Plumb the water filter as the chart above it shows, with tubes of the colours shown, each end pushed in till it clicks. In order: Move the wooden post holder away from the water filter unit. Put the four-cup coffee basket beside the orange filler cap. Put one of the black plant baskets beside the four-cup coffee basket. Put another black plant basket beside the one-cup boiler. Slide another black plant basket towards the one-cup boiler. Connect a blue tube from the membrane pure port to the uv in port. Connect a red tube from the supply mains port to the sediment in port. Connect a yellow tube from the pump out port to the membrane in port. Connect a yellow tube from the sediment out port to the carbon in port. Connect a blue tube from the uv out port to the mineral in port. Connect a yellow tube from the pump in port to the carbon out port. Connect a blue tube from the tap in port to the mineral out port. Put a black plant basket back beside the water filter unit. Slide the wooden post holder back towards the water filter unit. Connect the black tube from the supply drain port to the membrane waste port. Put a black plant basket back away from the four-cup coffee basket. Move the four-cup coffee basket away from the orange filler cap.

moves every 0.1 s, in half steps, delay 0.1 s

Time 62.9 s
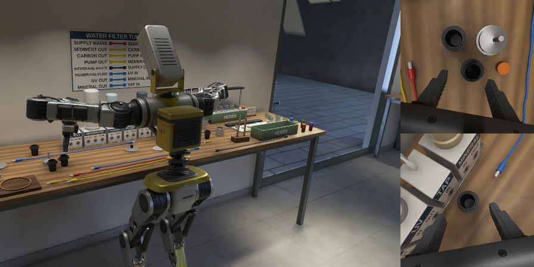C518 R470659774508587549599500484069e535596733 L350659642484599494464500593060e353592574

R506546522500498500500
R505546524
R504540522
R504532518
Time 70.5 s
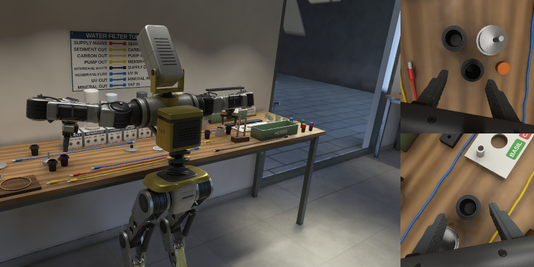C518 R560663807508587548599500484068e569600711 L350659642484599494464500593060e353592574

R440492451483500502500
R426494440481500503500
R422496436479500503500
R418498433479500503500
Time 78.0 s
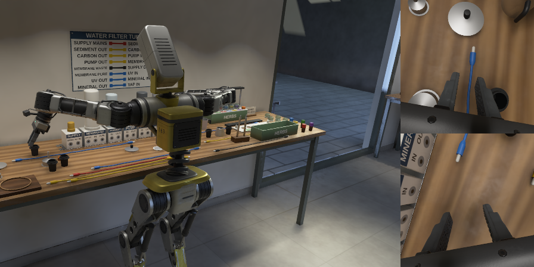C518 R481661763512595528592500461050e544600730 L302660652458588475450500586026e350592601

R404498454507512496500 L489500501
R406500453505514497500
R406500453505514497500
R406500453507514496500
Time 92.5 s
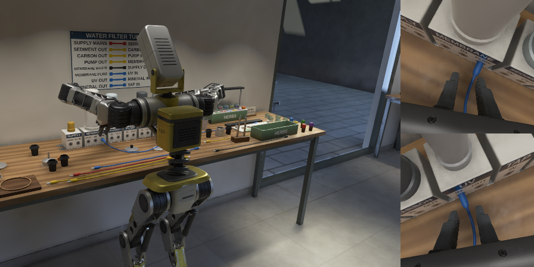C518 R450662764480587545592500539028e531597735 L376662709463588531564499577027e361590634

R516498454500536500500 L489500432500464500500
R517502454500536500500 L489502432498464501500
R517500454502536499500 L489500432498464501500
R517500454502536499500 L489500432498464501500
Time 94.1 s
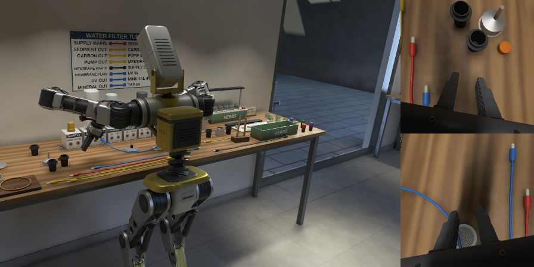C518 R466662722532586539577500436028e508595737 L368662648455587479458500591027e351590608

R513500458500528500500e473480495 L495500445498470501500
R509500469500522500500e480482496 L496500460498478501500
R506500481500514500500e490486498 L498498474500486500500
Re495492498 L499500489
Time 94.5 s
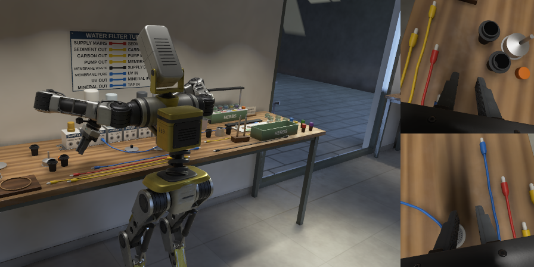C518 R468662714539586533564501423028e503591736 L367661638459586471442500581027e350591599

R501500497498502501500
R500500500
R500500500500500500500 L500500500
B499500500
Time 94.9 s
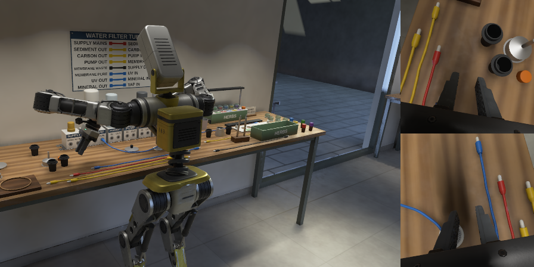C518 R469662713539587531562500421028e503590736 L367661637460587470440500580027e350592597

B490500499
B476500497
B463500495
B459500495
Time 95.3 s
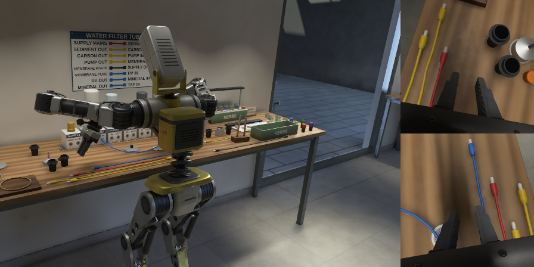C518 R473662708540586531561500421028e506590732 L371662632460587470440500580027e353592594

R500500500 B466500496
B482500498
hold
hold
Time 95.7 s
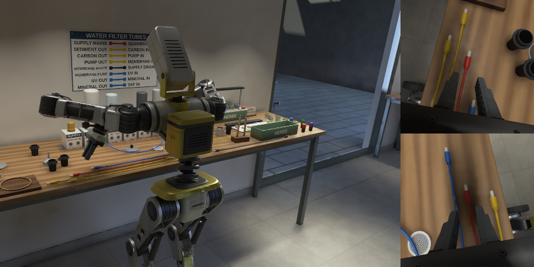C518 R482662698540586531560501420028e516590720 L379661623459587471441499581027e361592584

hold
hold
hold
R504508503 L496508497
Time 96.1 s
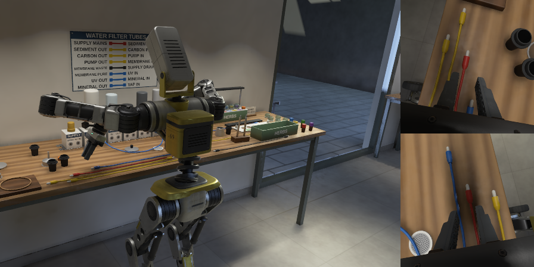C518 R481662699540586531560501420028e515590721 L378661624460587471441500581027e361592584

R509518505 L492518493
R518534509 L484534486
R524546513 L477548480
R527550514 L476552478
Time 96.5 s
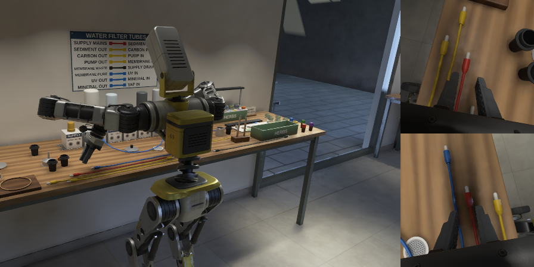C518 R484667700540586531560500420028e517592721 L376667622460587471441500581027e360594582

R524548513 L476548478500502500500
R519540511 L480540483
R516532510 L485534487
R512524507 L489526492
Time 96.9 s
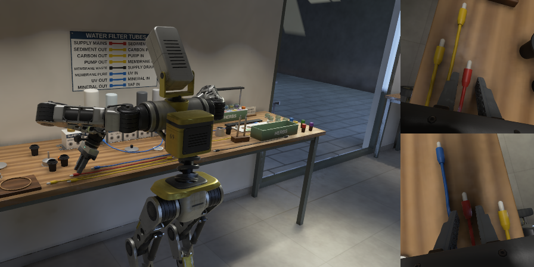C518 R489677703540586531560500420028e521597722 L371677617459587471441500581027e360598578

R507518505 L493518495
R502510504 L496510497
hold
R502502499500500500473 L498502501500500500473
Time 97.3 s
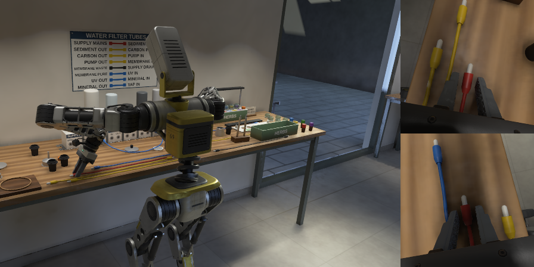C518 R490680704540586531560501420028e522599722 L370680616459587471442500581027e360600577

hold
R499502503500500500500
hold
hold
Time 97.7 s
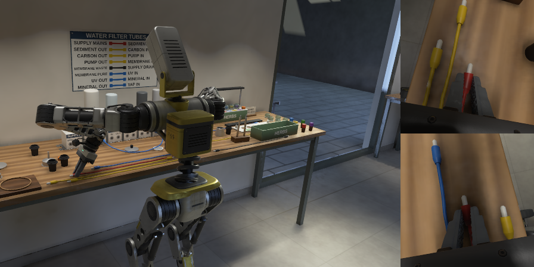C518 R491680704540586530560500420013e522600722 L370680616459587471442500581013e360600577

hold
R498488501 L501488502
R494470501500498500500 L502470504
R483446506500492500500 L498446514500508500500
R469430513500486500500 L492430529500518500500e502464499
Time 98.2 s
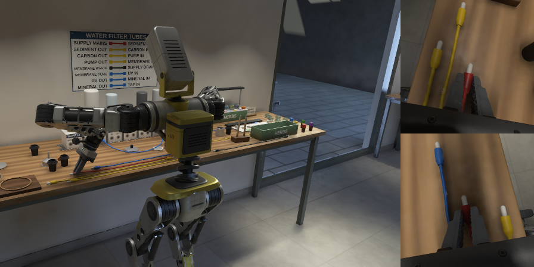C518 R490677704540586531561500421013e523598722 L370677617459587471442500581013e360599576

R455420522500476500500 L484420544500528500500
R445416529500470500500 L475416554500534500500
R440416532500468500500 L475416557500536500500
R441416534500466500500 L473416558500538500500
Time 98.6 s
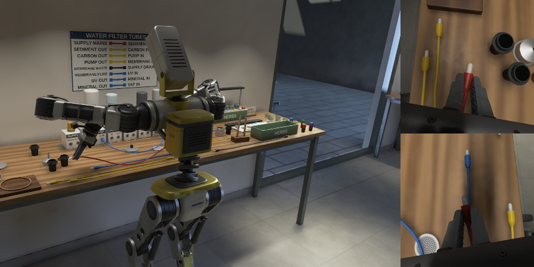C518 R482663708535587536571500430013e521588721 L367663624455587478455500590013e361591575

R435420532500464500500 L474420560500538500500
R428426531500464500500e478458486 L475426563500538500500
R419436531500464500500e468464485 L476436570500538500500
R410446526500464500500 L476448574501536502500e506472526
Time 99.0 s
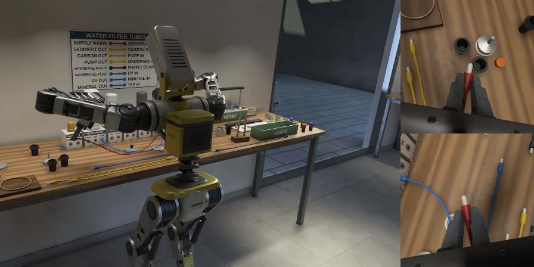C518 R466643715523587544589500454013e518578718 L361643639451587493486500599013e362584576

R401462522501464502500 L478462578501536502500
R393476519501462502500 L482476580500534500500
R391494514500462500500 L484492581500532500500
R389510510501462502500 L486508580500532500500
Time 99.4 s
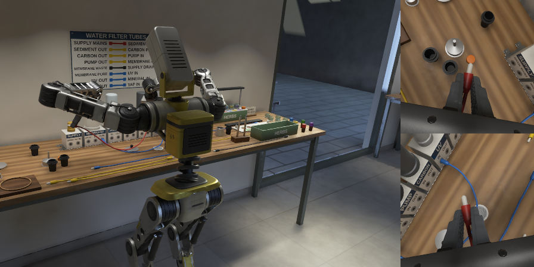C518 R445633720510587549598500480013e507574715 L356634656451587506513500599013e363580583

R393526504501462502500 L491524573501534502500
R398540497501462502500 L497540566503534501500
R407558488501462502500 L502556555502534499500
R415572482500464500500 L508570547500536500500
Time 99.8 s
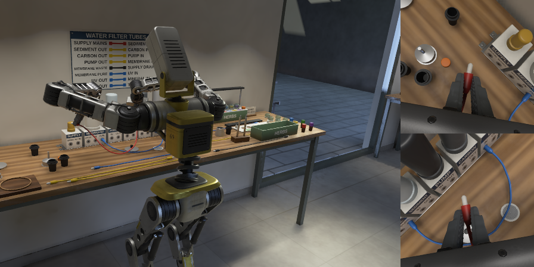C518 R421638721496587550600500508013e492579711 L354638672453586519537500593013e363582592

R424582477500464500500 L511580541500536500500e498526519
R430588476501464502500 L510584535500534500500
R436590487501464502500 L505586538502534499500
R439588503500464500500 L495584545502536499500
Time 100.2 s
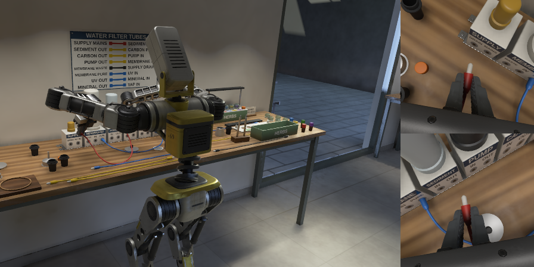C518 R404655716483586547594500535013e481589707 L356655682460587530561500579013e363588597

R449580523498468501500 L482574549500534500500
R460566537498474501500 L473560549500528500500
R472544538501484502500 L475538539500518500500
R482524527501492502500 L482516527500508500500
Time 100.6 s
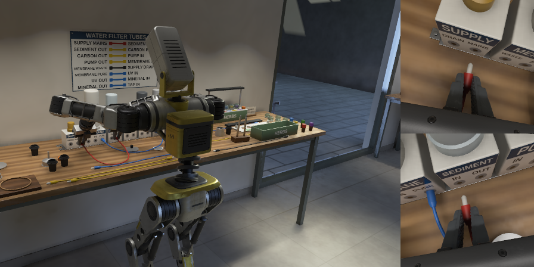C518 R393670719473587542584500554013e476601704 L353670691468587538577500564013e364597604

R493510512 L491504513
hold
R500500500
hold
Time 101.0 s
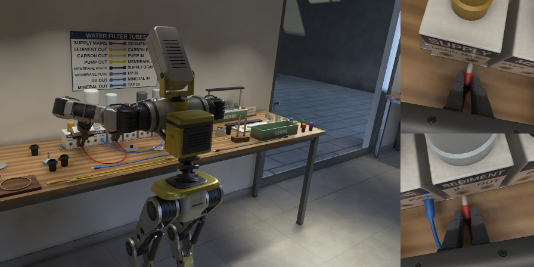C518 R389674724470586541581500559013e475604703 L350674696471587540581500559013e365599607

L498498501
R499500503 L497498504
R495500504499500498500 L495498504503500501500
R494500505 L496500506
R495500507 L495500507
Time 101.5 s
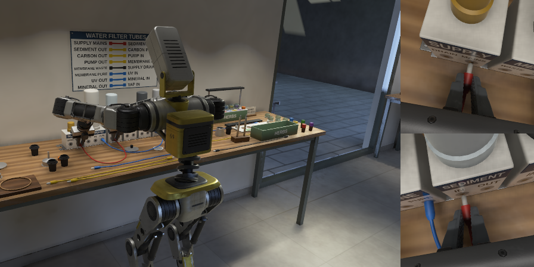C518 R389674725470587540581500559013e474605702 L349674697470586541581500559013e365599607

R495502509 L494500510
R495502509 L494500510
R497500513501500502500 L491498509
R496500515 L490496512
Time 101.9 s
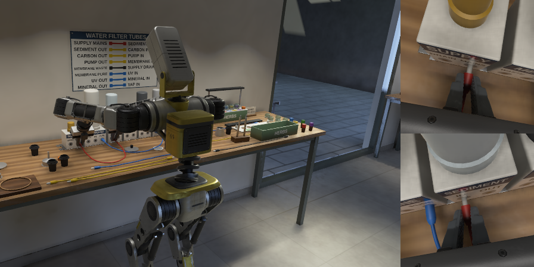C518 R388674726471587540581500559013e473605701 L349674698471587541581500559013e365600609

R496500520503502501500 L486496513504500503500
R494500523 L485496514
R493502526505502502500 L484496517
R496502524 L485496514
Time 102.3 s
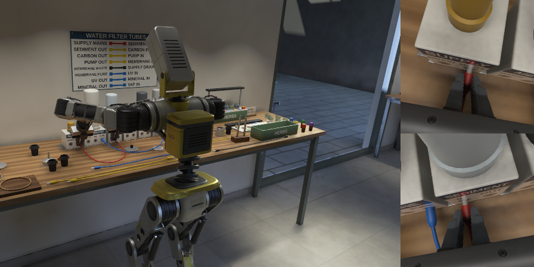C518 R387674727470587540581500559013e472606700 L348674699471587541581499558013e366600610

R494500529 L482496518504500505500
R494500534504504503500 L479496521
R492502538 L478496524
R492502542508504503500 L475496526507498505500
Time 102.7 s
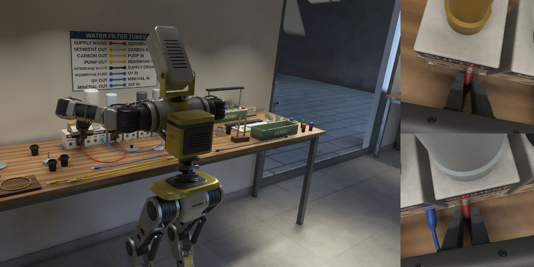C518 R387674727470587539581501559013e472607699 L347674699471587540581500558013e366601611

R491502545 L472496529
R489502550 L470496530
R490500552 L472496529
R492500551509504505500 L469496533510500506500
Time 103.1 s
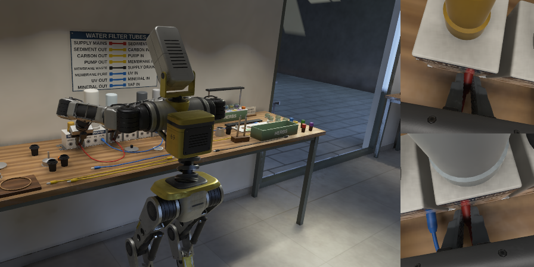C518 R386674729470587539581501559013e470608698 L347674700471587540581500558013e367601612

R490502556 L466496535
R496510506499500498500 L496510506497500499500
hold
hold
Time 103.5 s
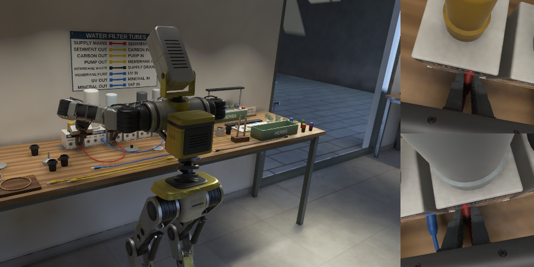C518 R386674729471588538581501559013e470608698 L347674701472588539581499559013e367601612

R498510505500500500500
hold
L495510507
R499504503 L499504503500500500500 B500500500
hold
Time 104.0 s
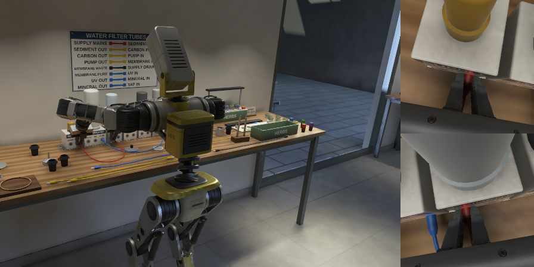C518 R386674729471588539581501559013e470608698 L347674701472588539581500559013e367601612

R499504503
L497504504
R498502501 L498502501
hold
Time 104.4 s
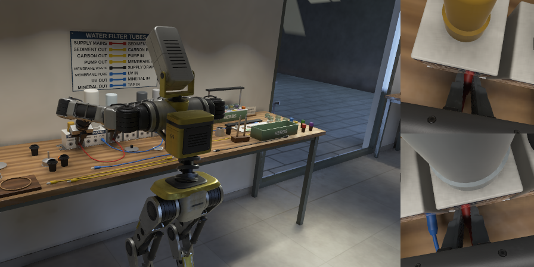C518 R386674729471588538581501559013e470607698 L347674701472588539581500559013e366601612

hold
hold
R500502500500500500511 L500502500500500500511
hold
hold
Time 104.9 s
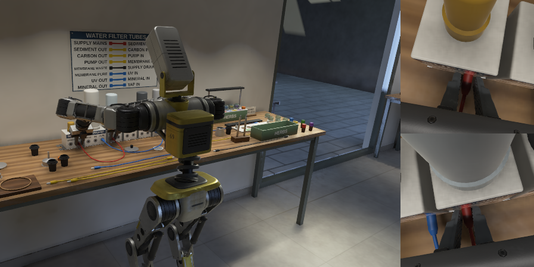C518 R386674729471588539581501559018e470607698 L347674701472588539581500559021e366601612

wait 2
R502496499 L501494497
R505488493 L504484494
R510470488500502500500 L509466487502496499500
R514456484500508500503 L513452480502490499508
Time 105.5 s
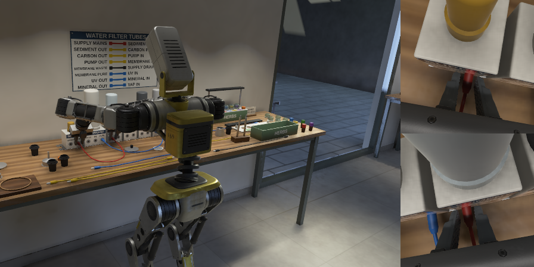C518 R386673728471588538581501559024e471606699 L347673700472588539581500559024e366600611

R519452480500516500500 L511452472500480500500
R525460479500524500500 L508464462500470500500
R537474475500528500500 L506480448500464500500
R548488472502532499500 L507492437500462500500
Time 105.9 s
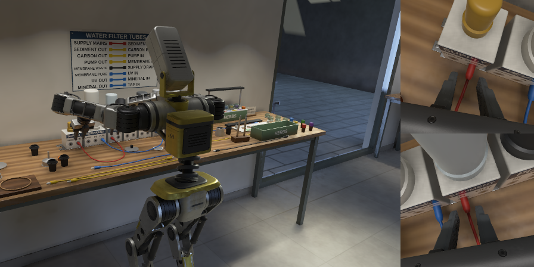C518 R390664724475588542587501549027e474599702 L349663694466587535572499570032e364594605

R555496466501534497500 L506498430500462500500
R558498465499534498500 L505502428500462500500
R560500464500534500500 L505502428500462500500
R560500464500534500500 L507500428500462500500
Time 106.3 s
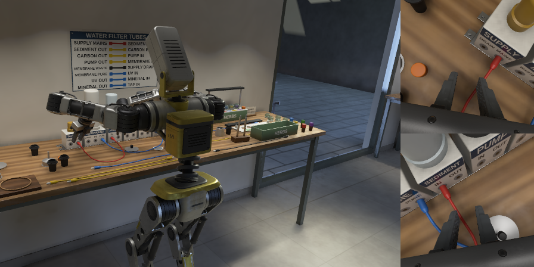C518 R402662717487587547596500526027e477594705 L351662679457587525549499587032e362592598

R559500462500534500500 L507500428498462501500
R557500463499534498500 L507500428497462499500
R558500465499534498500 L507500428499462498500e497496470
R559500462500532500500 L507500428500462500500e497496466
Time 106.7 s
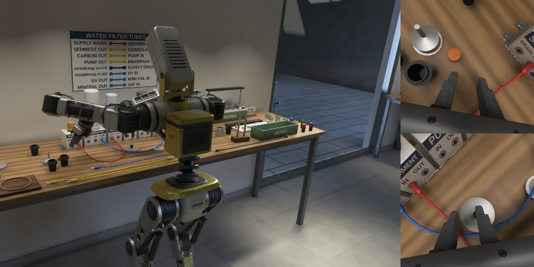C518 R415662709499587549600500501027e480592707 L352662663452587511522500598032e361592590

R558500460502532499500 L509500427500464500500e498500465
R559500462501534497500 L509502427500462500500e498500465
R559498462499534498500 L507500428498462501500e498500465
R559500462500534500500 L509500429498462501500
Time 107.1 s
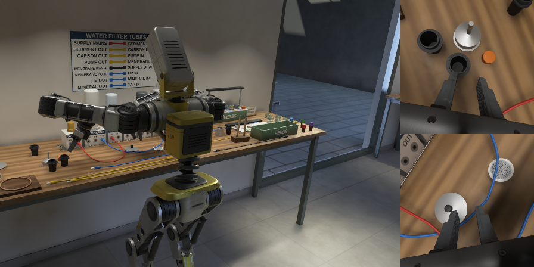C518 R428662701512587548597500476027e482592708 L354662647451587498493499600032e360592583

R558500460500534500500 L509500429500462500500
R558498460499534498500e502482499 L509500429500462500500
R558500460499534498500e501474497 L509500429499462498500
R558500460500534500500e504480500 L511502428497464499500
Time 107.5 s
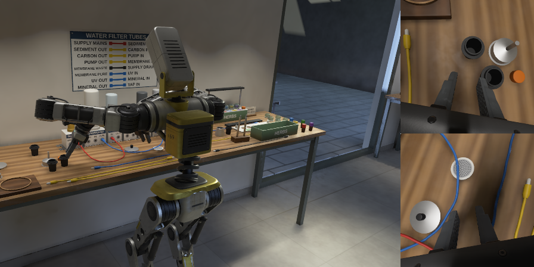C518 R442661692524587543588500452027e483591709 L356662631453587483465499594032e361593574

R558500460500534500500e504480498 L511500428498464501500
R558500460499534498500e504482498 L511500428500462500500
R553498463499530498500e509496505 L510500430500464500500
R549498467502528499500 L509500437498468501500
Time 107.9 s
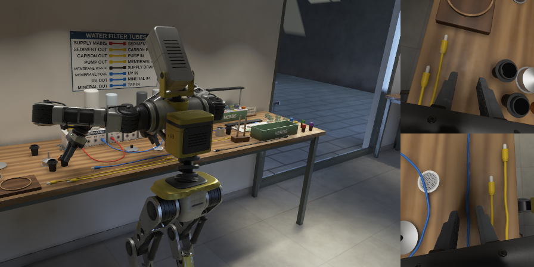C518 R455662683534587536573500431027e485586709 L359662615460587471440499580032e362595564

R535500476500522500500 L507500454498474501500
R521500483499514498500 L506500471499484498500
R512500492 L502500486499492498500
L500500496
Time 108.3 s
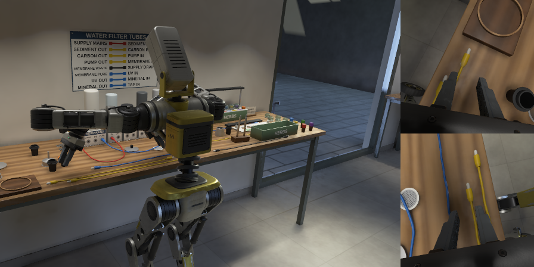C518 R462661678539587530561500421027e486587710 L360662605466587464426499567032e365597556

hold
hold
R504514503 L495512494
R512530507501500502500 L487526486
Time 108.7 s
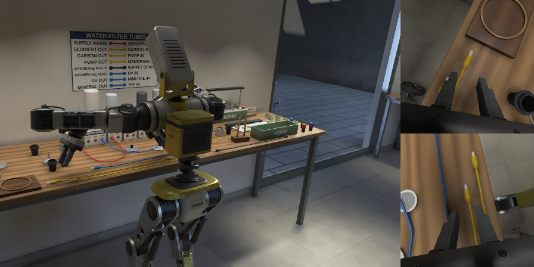C518 R463662678540586530560499420027e486587710 L360662603467587463425500566032e365597555

R522550514501498502500 L480546477
R529564519 L474560470501500502500
R527560518500498500500 L475556472
R520548514 L480546478
